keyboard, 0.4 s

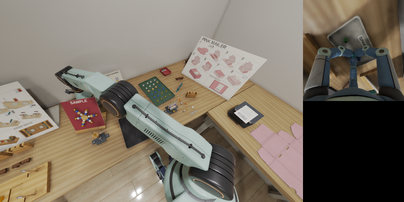R -418 584 392, -5 100 4, 53 -1 85, 7, tips 0 -11 131, 10 6 131, -10 6 131. Base. Head -28 55. Camera 605, 0 82 57, 100 0 0

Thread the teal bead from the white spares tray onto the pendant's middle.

> d19 r57 w1 q10 x7
